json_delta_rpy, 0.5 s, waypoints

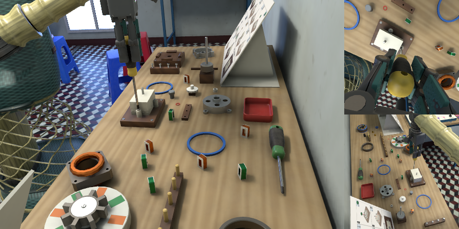R 552 -645 207, -1 0 -100, -16 -99 0, 31. Camera 562 -1341 423, 10 86 -51, 98 -16 -8

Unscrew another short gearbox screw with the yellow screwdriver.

{"arm": {"position": {"x": -2.4, "y": 3.5, "z": -0.1}, "rotation": {"roll": -0.1, "pitch": 0.2, "yaw": 60.2}, "grip": 0.19}}
